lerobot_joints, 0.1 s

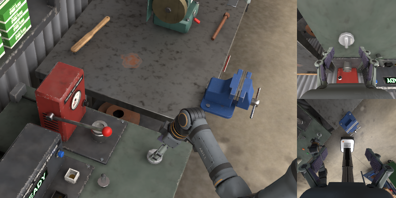R joints 109 -24 3 8 -110 25, 606 34 528, 0 0 -100, 0 -100 0, 106. L joints 3 18 93 2 -79 47, 505 378 63, 28 27 -92, -71 71 0, 74. Torso joints 931. Camera -181 815 1249, 57 -32 -76, -40 -91 8
{"right_j1.pos": 109.4, "right_j2.pos": -23.6, "right_j3.pos": 2.8, "right_j4.pos": 8.3, "right_j5.pos": -110.5, "right_j6.pos": 25.3, "right_grip.pos": 100, "left_j1.pos": 2.9, "left_j2.pos": 18.2, "left_j3.pos": 92.7, "left_j4.pos": 1.7, "left_j5.pos": -79.1, "left_j6.pos": 46.7, "left_grip.pos": 69, "t1.pos": 931.0}

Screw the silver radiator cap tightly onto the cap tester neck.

{"right_j1.pos": 109.6, "right_j2.pos": -23.5, "right_j3.pos": 2.6, "right_j4.pos": 8.3, "right_j5.pos": -110.4, "right_j6.pos": 25.3, "right_grip.pos": 100, "left_j1.pos": 2.9, "left_j2.pos": 17.0, "left_j3.pos": 89.6, "left_j4.pos": 0.7, "left_j5.pos": -76.1, "left_j6.pos": 46.5, "left_grip.pos": 32, "t1.pos": 931.1}
